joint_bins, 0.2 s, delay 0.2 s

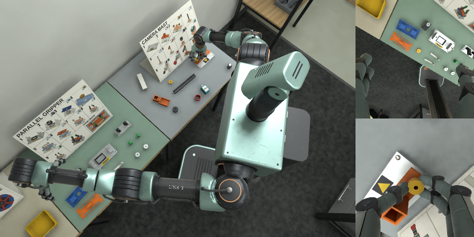R joints -14 48 64 56 -60 -35, 286 -596 41, 0 0 -100, 97 22 0, 13, tips 0 -16 144, 12 15 146, -12 13 146. L joints 71 8 33 2 -105 83, 694 317 408, 0 0 -100, 0 -100 0, 126, tips 0 75 145, 12 -74 147, -12 -74 147. Torso joints 937. Base. Camera 241 320 1434, 5 -33 -94, -97 -23 3

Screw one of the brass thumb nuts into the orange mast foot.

131 126 124 126 128 125 0 128 128 128 128 128 128 128 128 128 129 128 127 128 129 128 255 128 128 128 128 128 128 128 128 128 128 128 128 128
